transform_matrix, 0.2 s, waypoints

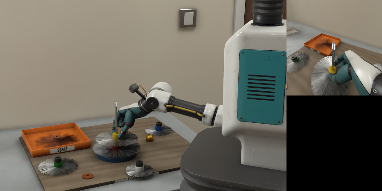R 535 -399 853, 31 43 -85, 81 -58 0, 16, tips 16 25 124, 15 66 126, 7 45 63, -10 43 56, -22 41 51. Base. Camera -97 1001 1468, 34 -89 -29, -93 -36 0
matrix: 0.494 0.812 0.311 0.535 0.687 -0.584 0.432 -0.399 0.532 0.000 -0.847 0.853; gripper: 0.016; thumb: 0.016 0.025 0.124; index: 0.015 0.066 0.126; middle: 0.007 0.045 0.063; ring: -0.010 0.043 0.056; little: -0.022 0.041 0.051
base: 0.000 0.000 0.000

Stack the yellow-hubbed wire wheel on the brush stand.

matrix: 0.494 0.812 0.312 0.536 0.688 -0.584 0.432 -0.399 0.533 0.001 -0.846 0.872; gripper: 0.024; thumb: 0.016 0.018 0.124; index: 0.015 0.073 0.126; middle: 0.007 0.045 0.065; ring: -0.010 0.042 0.057; little: -0.021 0.041 0.052
